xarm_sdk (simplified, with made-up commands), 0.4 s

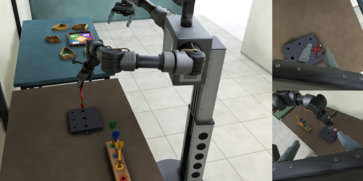R 402 -132 535, 38 69 -61, 87 -49 -1, 110. L 634 -2 218, 42 -19 -89, -42 -91 0, 36. Base. Camera 452 1421 1077, -9 -84 -54, -100 9 2
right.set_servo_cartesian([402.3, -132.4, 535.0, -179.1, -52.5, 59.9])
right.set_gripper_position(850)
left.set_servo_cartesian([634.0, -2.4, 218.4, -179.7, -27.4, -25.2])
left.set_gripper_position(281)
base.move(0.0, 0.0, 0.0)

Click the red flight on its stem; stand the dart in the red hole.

right.set_servo_cartesian([403.5, -132.4, 534.2, -179.0, -52.5, 59.8])
left.set_servo_cartesian([634.2, -2.6, 228.2, -179.7, -27.3, -25.2])
left.set_gripper_position(3)
base.move(0.1, 0.0, 0.0)
